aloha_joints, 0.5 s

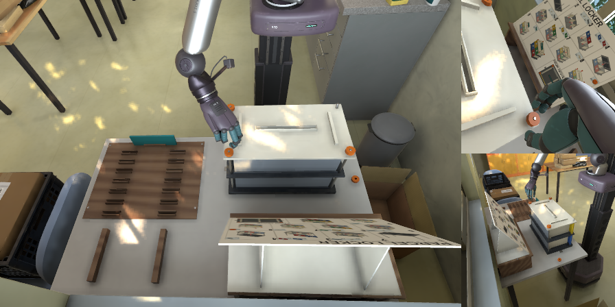R joints 32 50 -6 99 -111 -44 47, 502 -181 294, 1 0 -100, 76 65 0, 36, tips 14 21 124, 24 72 125, 7 72 125, -10 40 66, -22 39 59. Torso joints 926. Base. Camera 999 -123 917, -57 -6 -82, -3 100 -6
[0.552, 0.875, -0.104, 1.726, -1.944, -0.769, 0.827, 0.38, 0.014, 0.021, 0.124, 0.024, 0.072, 0.125, 0.007, 0.072, 0.125, -0.010, 0.040, 0.066, -0.022, 0.039, 0.059, 0.926, 0.000, 0.000, 0.000]

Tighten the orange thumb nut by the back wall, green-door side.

[0.475, 1.125, -0.135, 1.244, -2.436, -1.253, 0.635, 0.38, 0.014, 0.021, 0.124, 0.024, 0.073, 0.125, 0.007, 0.072, 0.125, -0.010, 0.040, 0.066, -0.021, 0.039, 0.059, 0.926, 0.000, 0.000, 0.000]
